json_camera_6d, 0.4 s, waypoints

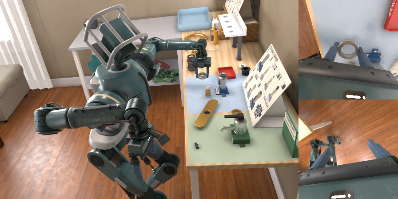R -10 205 955, 13 82 55, -34 56 -76, 110. L 335 -151 1862, 14 82 56, 96 4 -29, 55. Base. Camera 1023, -13 -82 -55
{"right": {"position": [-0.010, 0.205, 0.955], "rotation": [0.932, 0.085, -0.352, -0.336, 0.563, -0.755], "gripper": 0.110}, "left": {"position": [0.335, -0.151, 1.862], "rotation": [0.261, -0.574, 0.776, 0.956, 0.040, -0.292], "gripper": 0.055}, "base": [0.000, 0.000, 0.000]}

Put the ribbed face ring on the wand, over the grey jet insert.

{"right": {"position": [-0.010, 0.205, 0.955], "rotation": [0.932, 0.085, -0.352, -0.336, 0.563, -0.755], "gripper": 0.110}, "left": {"position": [0.344, -0.174, 1.832], "rotation": [-0.444, -0.456, 0.771, 0.886, -0.352, 0.302], "gripper": 0.044}, "base": [0.000, 0.000, 0.000]}
